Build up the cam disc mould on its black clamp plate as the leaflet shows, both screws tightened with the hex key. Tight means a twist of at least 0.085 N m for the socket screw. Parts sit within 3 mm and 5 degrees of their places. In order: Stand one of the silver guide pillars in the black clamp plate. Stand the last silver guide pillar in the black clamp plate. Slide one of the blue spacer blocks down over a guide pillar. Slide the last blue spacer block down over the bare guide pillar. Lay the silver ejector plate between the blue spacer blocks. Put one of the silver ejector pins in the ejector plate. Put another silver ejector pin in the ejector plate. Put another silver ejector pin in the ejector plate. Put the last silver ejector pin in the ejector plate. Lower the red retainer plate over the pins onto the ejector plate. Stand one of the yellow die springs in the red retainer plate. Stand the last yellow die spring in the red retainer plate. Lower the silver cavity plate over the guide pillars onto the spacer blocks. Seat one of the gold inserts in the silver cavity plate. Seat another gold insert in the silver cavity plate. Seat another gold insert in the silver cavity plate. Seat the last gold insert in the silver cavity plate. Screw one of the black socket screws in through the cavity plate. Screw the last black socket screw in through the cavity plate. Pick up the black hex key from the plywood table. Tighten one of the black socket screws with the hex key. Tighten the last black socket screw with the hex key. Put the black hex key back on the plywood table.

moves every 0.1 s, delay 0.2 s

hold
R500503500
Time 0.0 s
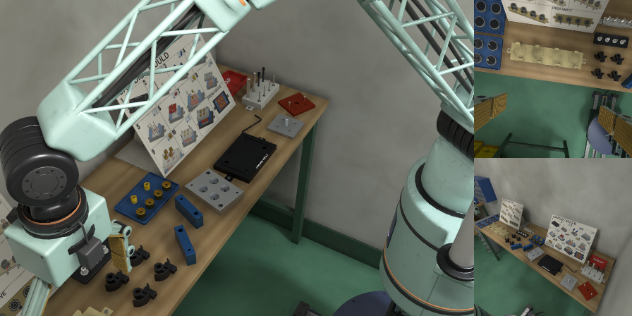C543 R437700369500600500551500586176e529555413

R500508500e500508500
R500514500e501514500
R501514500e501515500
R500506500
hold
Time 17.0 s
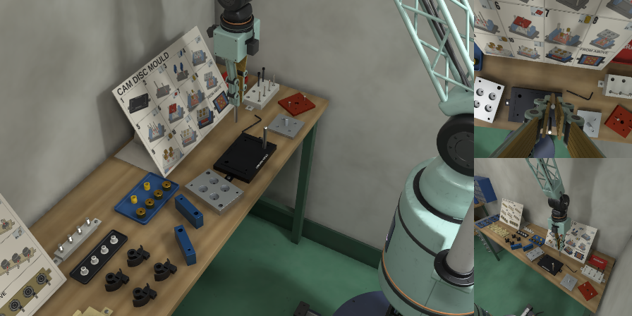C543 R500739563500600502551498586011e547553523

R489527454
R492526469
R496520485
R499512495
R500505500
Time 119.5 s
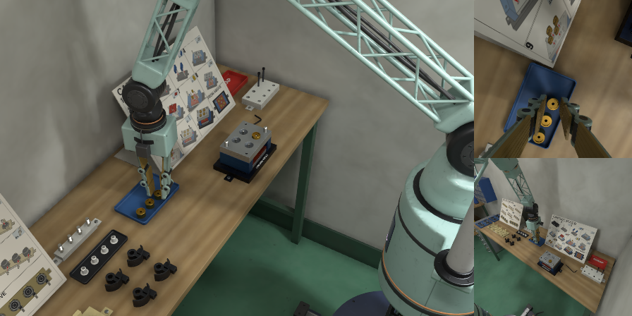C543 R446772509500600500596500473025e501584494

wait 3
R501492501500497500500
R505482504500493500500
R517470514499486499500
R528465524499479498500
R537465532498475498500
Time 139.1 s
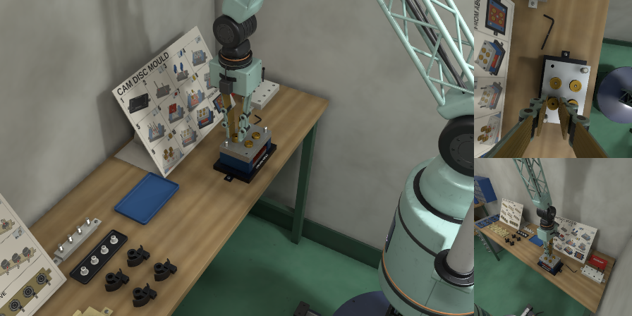C543 R501753549502600498586497449024e538560523

R500507499502500503510
R500507499502500502508
hold
hold
R500499500
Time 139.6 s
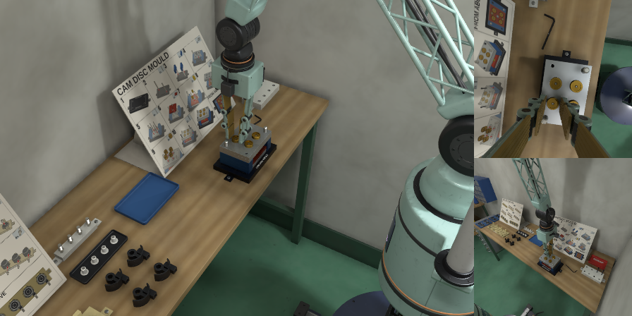C543 R501755549500600500586500449035e537561523

hold
hold
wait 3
R500493501
R501486505500502500489
R505483520500505500500
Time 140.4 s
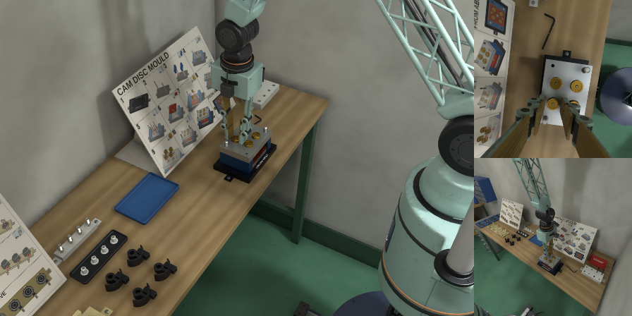C543 R501754549500600500586500449033e538560523

R508486538499508500500
R512491553499510500500
R513494560500512500500
R513498562501512500500
R513499563501512500500
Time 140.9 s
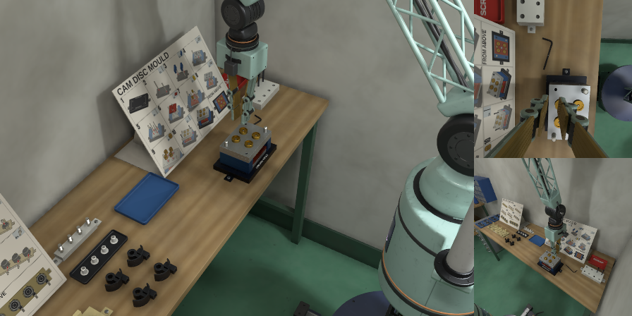C543 R506747569500600499577500437022e547558533

R514501563502512499500
R514503563502512499500
R514503563502512500500
R514504563502513500500
R514504563503513499500
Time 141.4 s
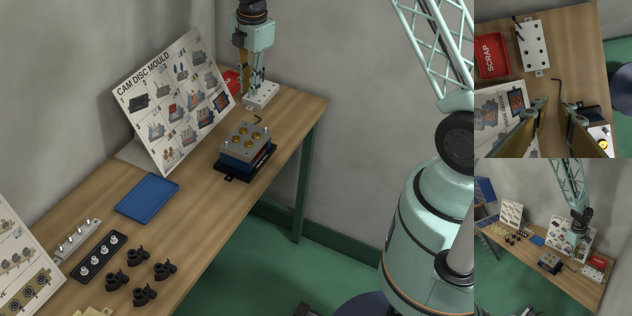C543 R513747599500600498564498423022e554564547

R513506562503512499500
R513507559503511500500
R512507554503510500500
R508508538503508500500
R504508521
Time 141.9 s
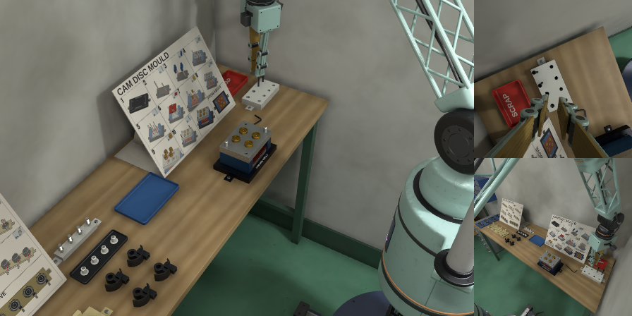C543 R521750633500600498544498410022e562577568

R501506507503502500500
R499502502
hold
hold
R500506500
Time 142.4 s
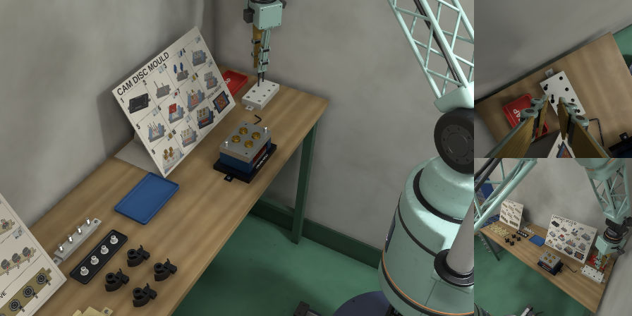C543 R522752639499600500540500408022e563580571

R500512500
R500515500
R499512500
R499507500
hold
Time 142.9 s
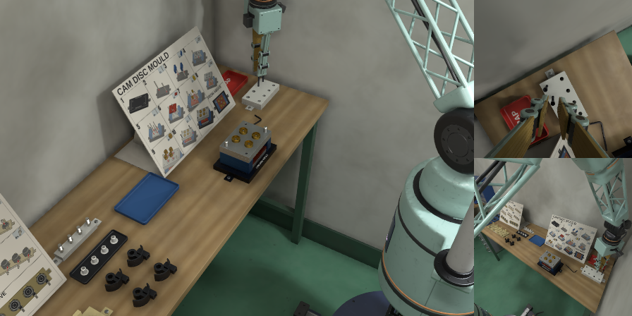C543 R522757639500600500540500408022e561583573

hold
R500499500500500500478
R500501500
hold
hold
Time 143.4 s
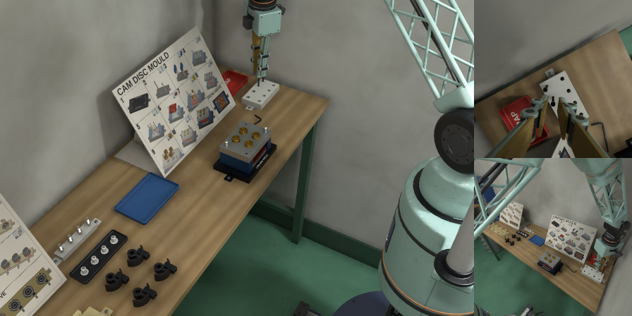C543 R522758639500600500540500408017e561583573

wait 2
R500491500
R500478499
R499460491500503500500
R498450481499507500500
R496452464499510499500
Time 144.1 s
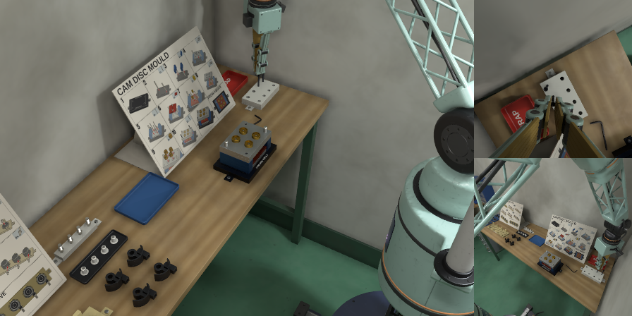C543 R522754639499600501540501408008e562581571

R494461451499511499500
R492473441498511499500
R492479436498511499500
R492486435497511499500
R492489434497511499500
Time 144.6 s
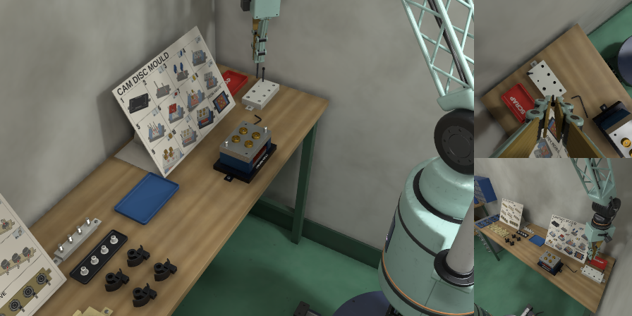C543 R519731615499600502521503402008e565557547

R492492434497511500500
R492495433497511500500
R492498432497511500500
R491501433497511500500
R491503433497511500500
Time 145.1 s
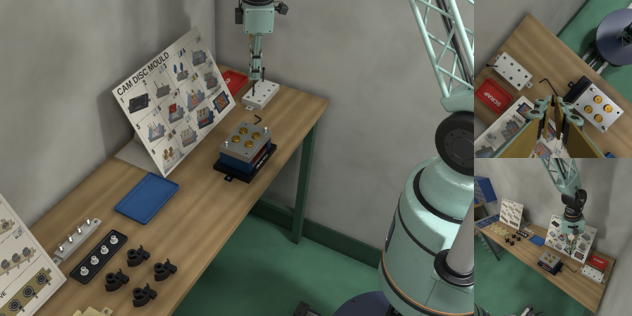C543 R514727581499600503501503400008e562546526

R492505433497511500500
R492509433497511500500
R492512437497510500500
R494517451497508500500
R497520466497506500500
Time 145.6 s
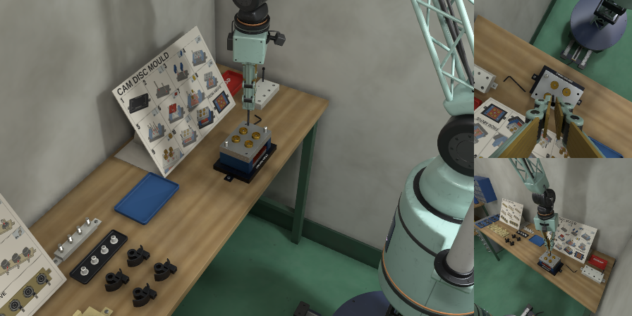C543 R509729546500600503481503402008e556542509

R498517484497504500500
R500511495
R500505500
R500502500499500501500
hold
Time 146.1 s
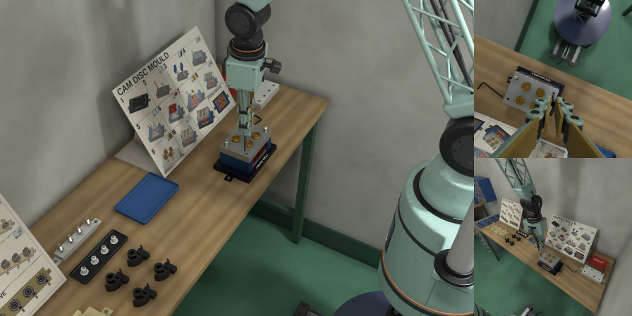C543 R508736534501600501473501404008e550545507

hold
R501501500
R502502500
R502504499
R502505499
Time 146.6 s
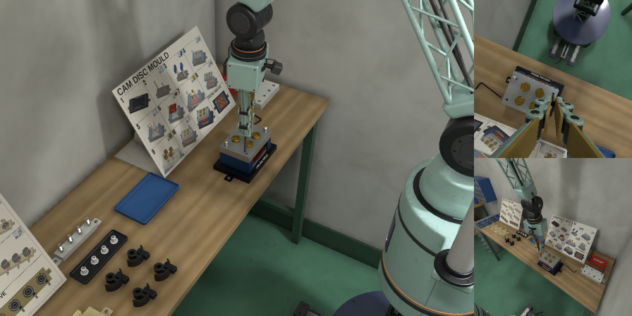C543 R508737534500600500473500404008e550545508

R501505500
R500504500
hold
hold
hold
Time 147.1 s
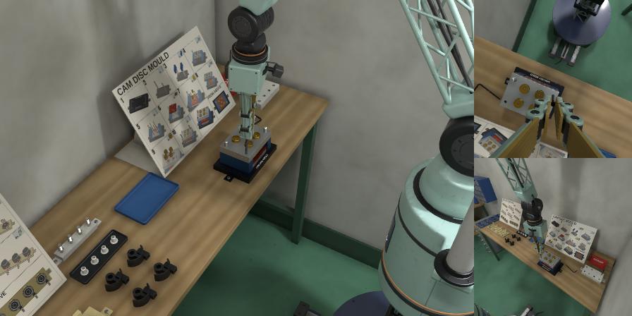C543 R509739534500600500473500404008e549546509

R500504500
R501509500
R500512500
R500511500
R500507500
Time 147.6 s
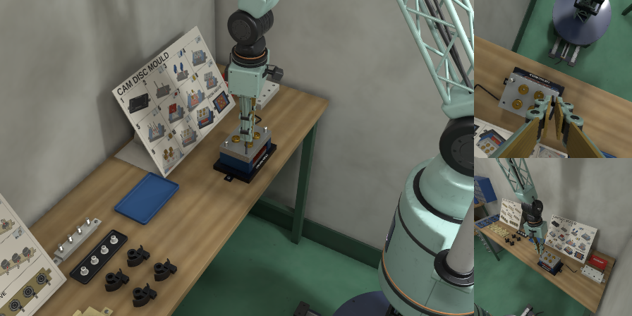C543 R509743533500600500473500404008e546548510

R500504500
R500502500
hold
hold
hold
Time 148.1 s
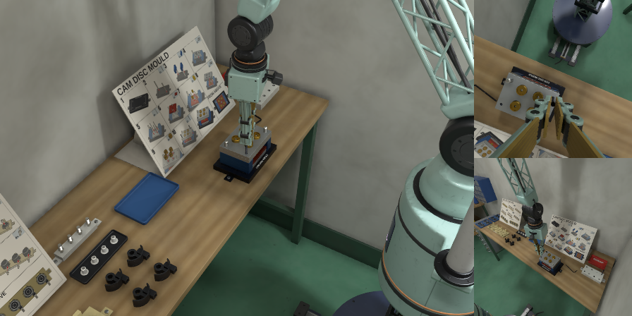C543 R509745534500600500473500404008e544550511

R500508500
R501515500
R500522500
R500521500
R500516500
R500508500
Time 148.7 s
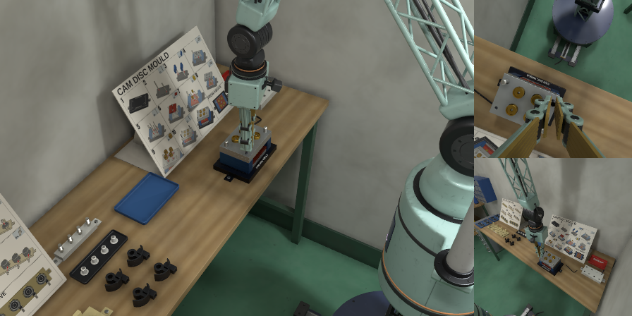C543 R509753534500600500473500404008e539555515

R500502500
R500501500
hold
hold
R493501505500500500510
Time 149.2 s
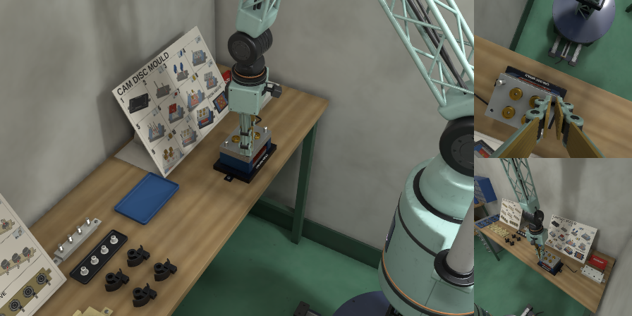C543 R509755533500600500473500404008e537557516

R488501508500500500503
R489501503
R498500495
R513499489
R522500492
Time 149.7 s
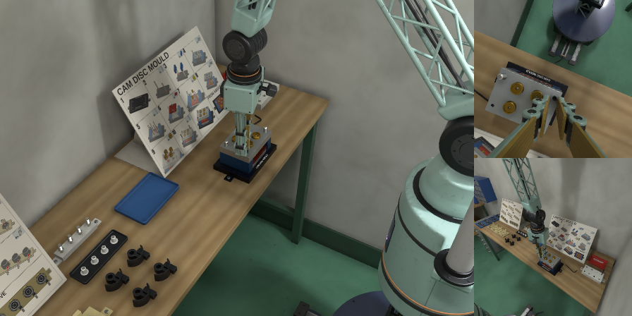C543 R506755534500600500473500404013e536558516

R517500498
R504499506
R486499510
R477500509
R483501502
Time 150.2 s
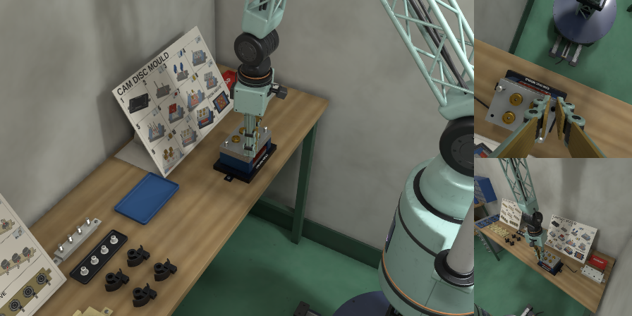C543 R510755534499600500473500404013e538557517

R497500494
R513500490
R523500491
R517500498
R503500506500500500500
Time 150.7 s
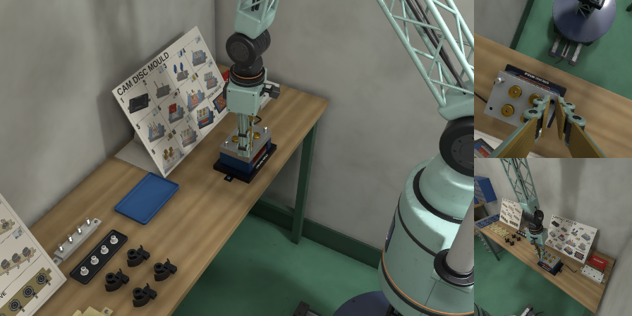C543 R510755533500600500473500404013e537557516

R487500510
R478500509
R483500502
R496500494
R513500490
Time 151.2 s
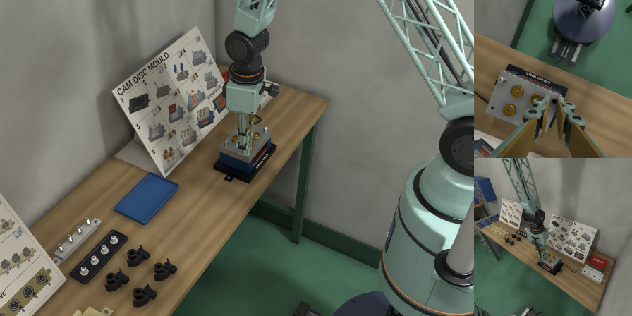C543 R506755534500600500473500404012e536558516

R522500491
R517500498
R504500506
R487500511
R477500509
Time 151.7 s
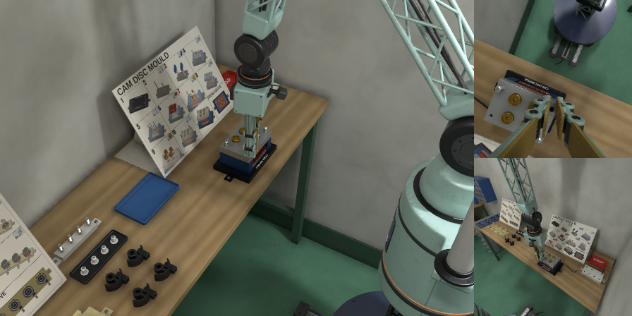C543 R512755533499600501473500404013e538556516

R482500502
R497500494
R514500490
R523500491
R517500498
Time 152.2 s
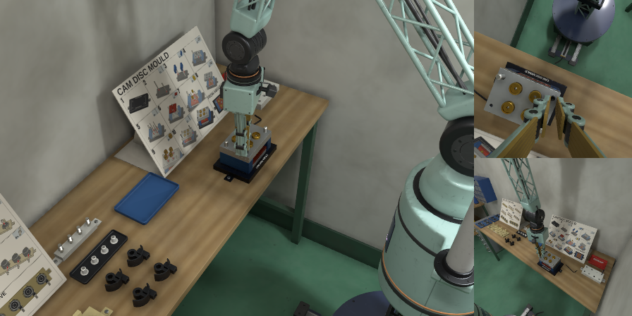C543 R506755534500600500473500404014e536558516

R504500506
R487500510
R477500509
R483501502
R496502495
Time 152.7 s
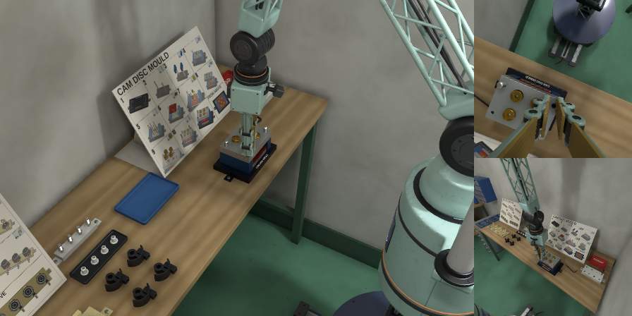C543 R509755534500600499474499404013e538557517

R514500490
R523500491
R516500498
R503501506
R487501510
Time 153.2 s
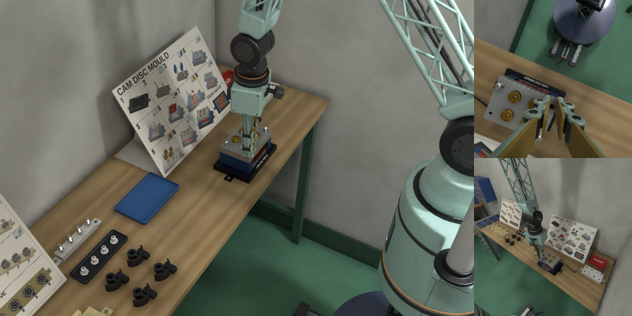C543 R512755532499600501473501404012e538556516

R478500509
R483501502
R496501495
R514500490
R522500491
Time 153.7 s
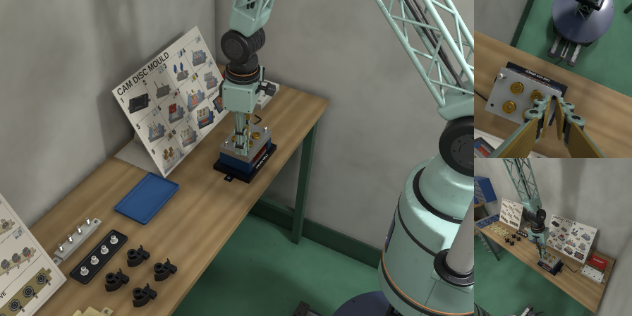C543 R506755534501600499473499404012e536558516

R517500498
R504501506
R487500511
R477500510
R482500508
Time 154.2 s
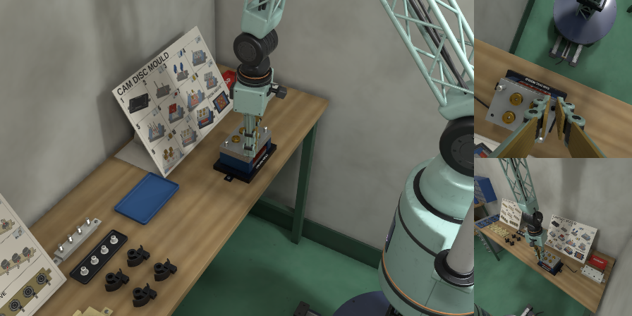C543 R511755533499600500473500404014e538556516

R491501505
hold
hold
R500499500501500501503
R499497498
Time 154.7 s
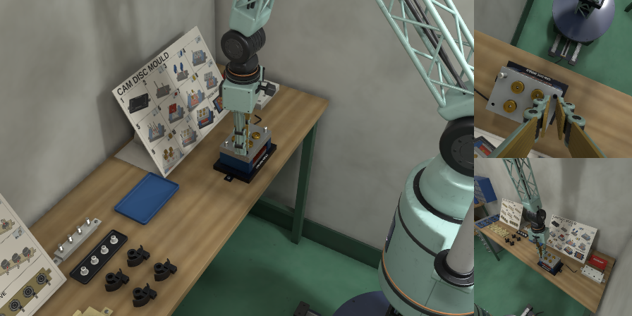C543 R505755535500600499473499404013e536558517

R499490498
R500483503501500500510
R504479517500501499500
R506479534500502499500
R509485549500503500500
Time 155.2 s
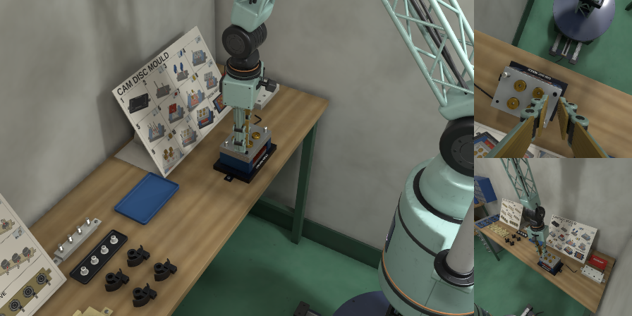C543 R505750536499600500473500404022e539555514

R510491557500504500500
R511496561500505500500
R511498561501504499500
R511500561501504499500
R511502561502504499500
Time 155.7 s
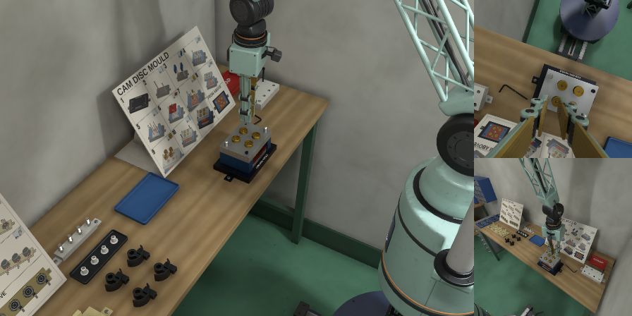C543 R511744566499600498466498406022e551554530

R512503562502504500500
R511504561503504500500
R511505562503504500500
R511506561503504499500
R511507562502504499500
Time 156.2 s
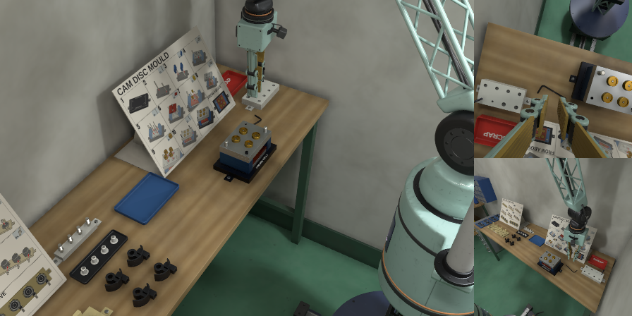C543 R517745598499600498459498409022e558562548

R511507561502504500500
R511507561503504500500
R511508560503505500500
R509510557503504500500
R509510551503503500500
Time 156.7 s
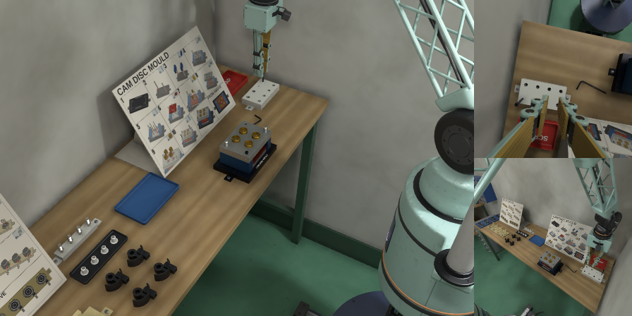C543 R523748630500600498452498412022e563574566

R506509535502502500500
R503509520
R500506508503501500500
hold
R500500500
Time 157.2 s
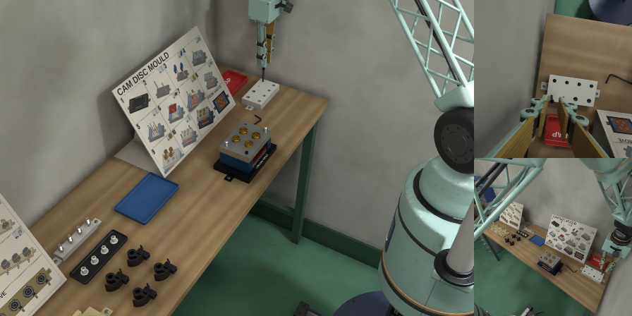C543 R526752646500600498449498414022e566583575

hold
hold
R500506500
R500512500
R500515500
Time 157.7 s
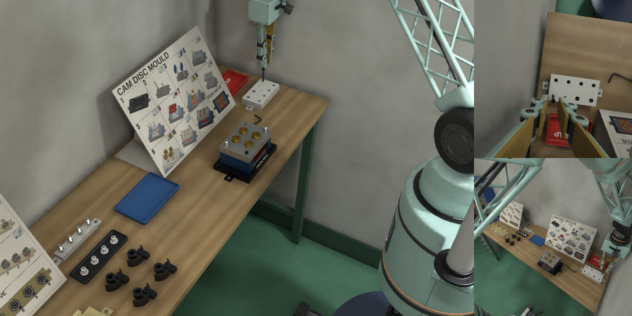C543 R526753646500600500449500414022e565583575

R500512500
R500506500
hold
hold
R500500500500500500478
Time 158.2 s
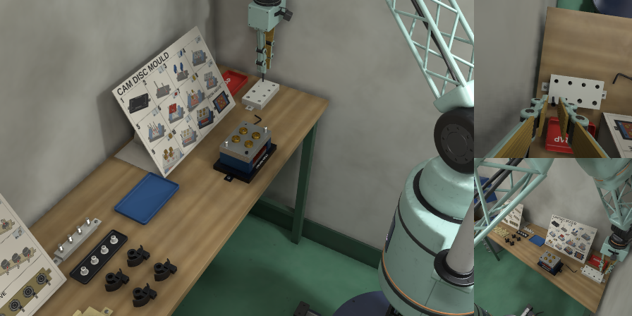C543 R526758646500600500449500414022e564586577

hold
hold
hold
hold
hold
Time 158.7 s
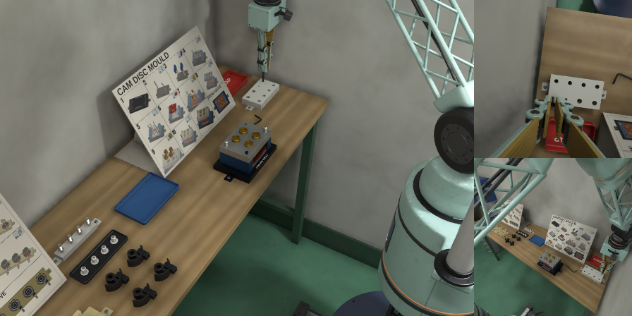C543 R526758646500600500449500414008e564586577

R500490500
R499478498
R498463489500498500500
R495456478500496500500
R491459461499495499500
R488468447499495499500
R486480438498494499500
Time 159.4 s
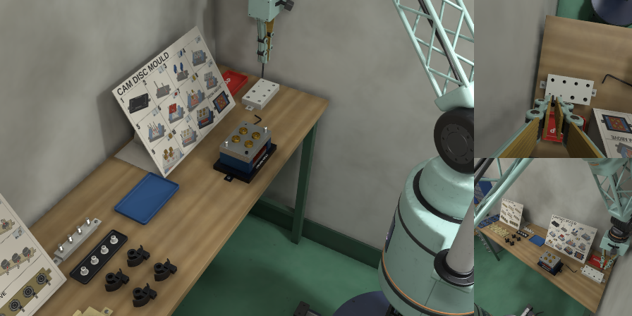C543 R525742640499600502452501412008e566571565

R486485435498494499500
R485491435497494499500
R485495434497494499500
R486498433497494500500
R485499434497494500500
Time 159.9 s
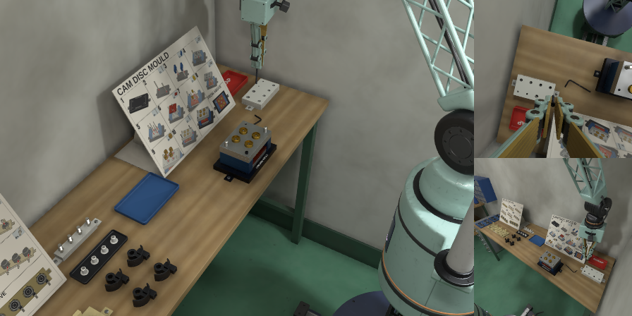C543 R518733611500600503461502408008e563559547

R485501434497494500500
R486503437497495500500
R489506450498496500500
R493508466497497500500
R497510483
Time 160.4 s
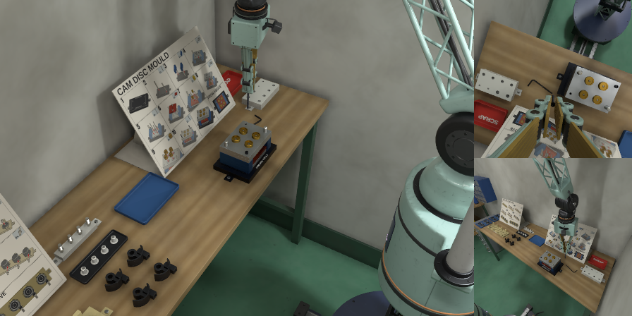C543 R510733577500600502470502405008e557550529

R499509495
R500506500
hold
hold
hold
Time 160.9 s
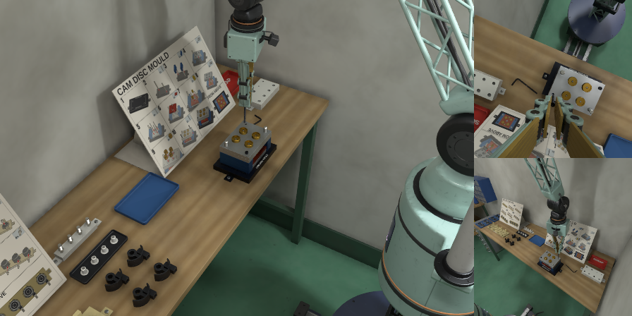C543 R508737567500600499473499404008e553551527

R501501500
R502502500
R502503500
R502504499
R501505499
